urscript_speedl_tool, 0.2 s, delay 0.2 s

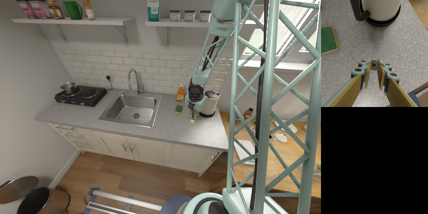R 276 654 590, 21 96 19, 69 -1 -72, 17. Base. Camera 1704, 0 69 73, 100 0 0

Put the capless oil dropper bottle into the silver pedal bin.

speedl(in_tool([0.000, 0.000, 0.000, 0.00, 0.00, 0.00]), a=5)
rq_move(255)
set_base([0.079, 0.263, 0.60])
